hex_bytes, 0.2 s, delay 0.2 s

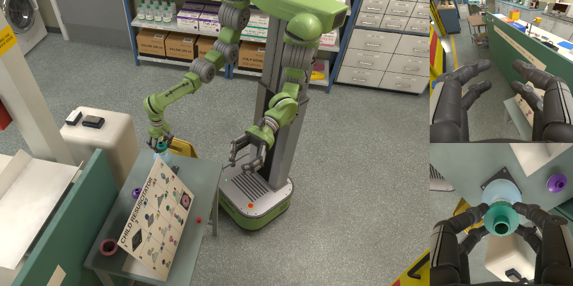R -242 1175 1051, 0 100 0, -74 0 -68, 33, tips 18 -25 146, 18 24 146, -18 25 146, -18 -24 146. L 79 821 658, -60 27 -75, -78 0 62, 29, tips 19 23 146, 18 -22 146, -18 -23 146, -18 23 147. Base. Camera 1392, 0 74 67, 100 0 0

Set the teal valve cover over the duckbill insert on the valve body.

7FC7FD8007F97FCC9EDAC800800800800800800800800800800800800800800800800800800C3B800800800800800800800800800800800800800800800
